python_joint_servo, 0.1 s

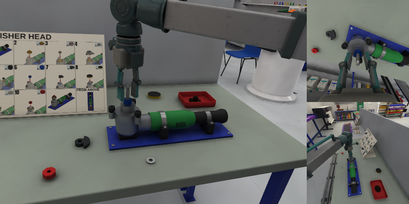R joints 38 93 224 224 0 -93 29, 762 -562 153, 0 0 -100, -92 -39 0, 34. Torso joints 687. Base. Camera 846 -4 403, -25 -86 -44, -97 25 7
arm.servo_j([0.668, 1.630, 0.224, 0.224, 0.000, -1.627, 0.501])
arm.gripper.move(0.034)
torso.move(0.687)
base.move(0.000, 0.000, 0.000)

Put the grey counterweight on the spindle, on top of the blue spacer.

arm.servo_j([0.662, 1.682, 0.229, 0.229, 0.000, -1.680, 0.508])
arm.gripper.move(0.055)
